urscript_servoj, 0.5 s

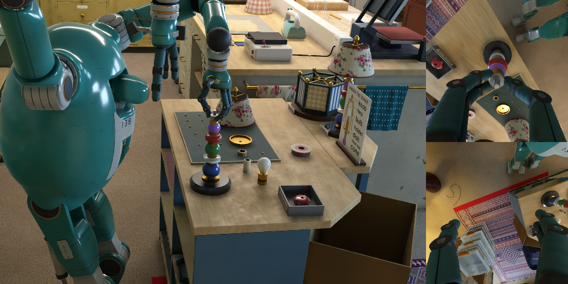R joints 12 147 14 103 -31 90 112, 308 -315 1248, 0 0 -100, 0 100 0, 126, tips 0 -75 146, 12 74 147, -12 74 147. L joints 108 58 -89 116 -75 77 -124, 384 114 1012, 1 0 -100, -93 36 -1, 16, tips 0 19 145, 12 -15 146, -12 -14 147. Torso joints 486. Base. Camera 542 -1457 1651, -9 90 -42, 99 13 6
servoj([0.2008, 2.5604, 0.2473, 1.8007, -0.5444, 1.5740, 1.9600]) # right
rq_move(0) # right
set_thumb([0.000, -0.075, 0.146]) # right
set_index([0.012, 0.074, 0.147]) # right
set_middle([-0.012, 0.074, 0.147]) # right
servoj([1.8868, 1.0159, -1.5582, 2.0243, -1.3161, 1.3406, -2.1621]) # left
rq_move(222) # left
set_thumb([0.000, 0.019, 0.145]) # left
set_index([0.012, -0.015, 0.146]) # left
set_middle([-0.012, -0.014, 0.147]) # left
set_torso([0.486])
set_base([0.000, 0.000, 0.0000])

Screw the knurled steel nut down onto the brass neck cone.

servoj([1.8434, 1.0163, -1.5068, 2.0241, -1.3342, 1.3758, -2.8508]) # left
rq_move(251) # left
set_thumb([0.000, 0.002, 0.138]) # left
set_index([0.012, -0.002, 0.141]) # left
set_middle([-0.012, 0.001, 0.141]) # left
set_base([0.000, 0.000, 0.0002])
